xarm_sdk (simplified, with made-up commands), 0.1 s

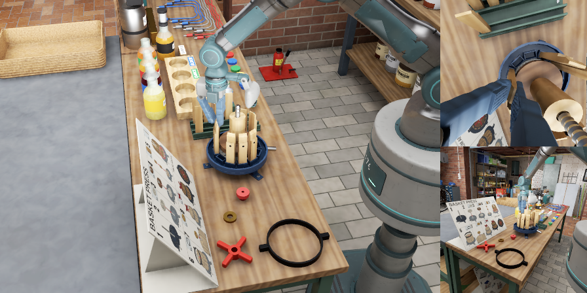R 606 -214 159, -3 2 -100, -92 40 3, 6. Camera 700 940 1034, -7 -76 -65, -100 9 -1
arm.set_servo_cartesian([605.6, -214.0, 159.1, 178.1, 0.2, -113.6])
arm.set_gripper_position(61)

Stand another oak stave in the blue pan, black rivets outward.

arm.set_servo_cartesian([605.3, -213.4, 158.6, 178.1, 0.2, -113.6])
arm.set_gripper_position(205)
